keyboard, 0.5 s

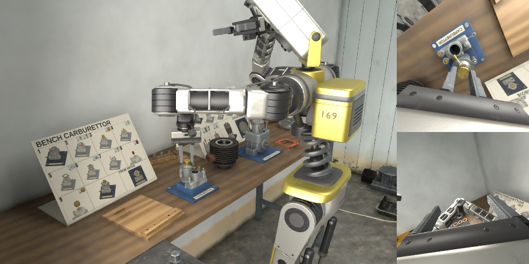R 96 60 1217, -80 7 -60, -59 15 80, 110. L -55 536 1242, 0 100 0, -100 0 -9, 29. Base. Camera 1482, -1 33 95, 100 2 0

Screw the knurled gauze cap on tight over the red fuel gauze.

L> q54 z15
